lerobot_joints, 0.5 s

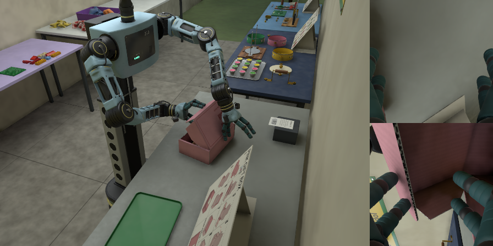R joints 39 19 -108 97 -63 -81 -70, 429 41 147, 95 30 6, 6 0 -100, 60, tips 19 -44 129, 19 32 131, -19 33 131, -19 -34 131. L joints 86 3 -123 59 74 -47 -108, 631 29 101, 47 0 -88, 88 0 47, 112, tips 18 66 131, 19 -66 131, -19 -67 131, -19 67 131. Torso joints 767. Base. Camera 1048 -997 919, -47 68 -57, 83 56 -3
{"right_j1.pos": 39.1, "right_j2.pos": 19.4, "right_j3.pos": -107.7, "right_j4.pos": 96.8, "right_j5.pos": -63.4, "right_j6.pos": -81.0, "right_j7.pos": -69.9, "right_grip.pos": 54, "right_thumb_x.pos": 18.5, "right_thumb_y.pos": -44.1, "right_thumb_z.pos": 129.3, "right_index_x.pos": 18.6, "right_index_y.pos": 31.9, "right_index_z.pos": 130.8, "right_middle_x.pos": -18.6, "right_middle_y.pos": 32.6, "right_middle_z.pos": 131.0, "right_ring_x.pos": -18.6, "right_ring_y.pos": -33.8, "right_ring_z.pos": 130.8, "left_j1.pos": 86.2, "left_j2.pos": 2.9, "left_j3.pos": -122.8, "left_j4.pos": 58.9, "left_j5.pos": 74.1, "left_j6.pos": -46.7, "left_j7.pos": -108.2, "left_grip.pos": 100, "left_thumb_x.pos": 18.4, "left_thumb_y.pos": 66.3, "left_thumb_z.pos": 131.0, "left_index_x.pos": 18.6, "left_index_y.pos": -66.3, "left_index_z.pos": 130.8, "left_middle_x.pos": -18.6, "left_middle_y.pos": -66.5, "left_middle_z.pos": 130.8, "left_ring_x.pos": -18.6, "left_ring_y.pos": 66.6, "left_ring_z.pos": 130.9, "t1.pos": 767.1, "forward.pos": 0.0, "left.pos": 0.0, "turn_left.pos": 0.0}

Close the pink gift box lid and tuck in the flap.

{"right_j1.pos": 39.2, "right_j2.pos": 24.5, "right_j3.pos": -99.7, "right_j4.pos": 112.6, "right_j5.pos": -35.8, "right_j6.pos": -75.6, "right_j7.pos": -81.3, "right_grip.pos": 38, "right_thumb_x.pos": 18.5, "right_thumb_y.pos": -35.4, "right_thumb_z.pos": 131.0, "right_index_x.pos": 18.6, "right_index_y.pos": 22.9, "right_index_z.pos": 129.9, "right_middle_x.pos": -18.6, "right_middle_y.pos": 23.3, "right_middle_z.pos": 130.0, "right_ring_x.pos": -18.6, "right_ring_y.pos": -25.1, "right_ring_z.pos": 129.9, "left_j1.pos": 86.3, "left_j2.pos": 3.0, "left_j3.pos": -122.9, "left_j4.pos": 59.3, "left_j5.pos": 73.8, "left_j6.pos": -46.6, "left_j7.pos": -107.5, "left_grip.pos": 100, "left_thumb_x.pos": 18.5, "left_thumb_y.pos": 65.7, "left_thumb_z.pos": 131.0, "left_index_x.pos": 18.6, "left_index_y.pos": -71.9, "left_index_z.pos": 128.2, "left_middle_x.pos": -18.6, "left_middle_y.pos": -69.6, "left_middle_z.pos": 129.4, "left_ring_x.pos": -18.6, "left_ring_y.pos": 66.5, "left_ring_z.pos": 131.0, "t1.pos": 767.0, "forward.pos": -0.1, "left.pos": -0.1, "turn_left.pos": 0.0}
